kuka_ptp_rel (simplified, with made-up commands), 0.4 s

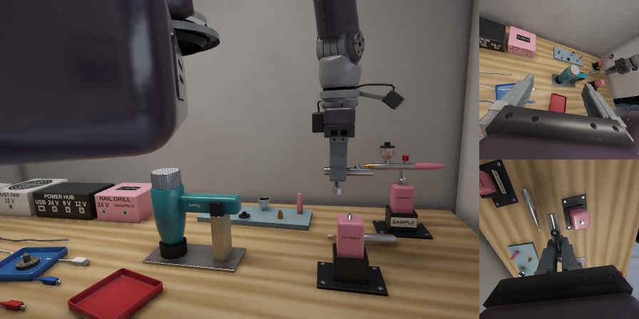R joints 53 37 25 101 2 17 -120, 281 -479 1036, 1 1 -100, -91 42 0, 14. L joints 18 -8 44 138 -75 -53 -147, 327 93 1212, 49 -65 -58, -56 -75 36, 94. Torso joints 918. Base. Camera -228 -229 1177, 97 -13 -19, -14 -99 -6

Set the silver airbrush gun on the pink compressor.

R: PTP_REL {A1 2.91, A2 -0.43, A3 0.55, A4 0.66, A5 -0.58, A6 -0.95, A7 -3.84}
R: GRIP(0.4)
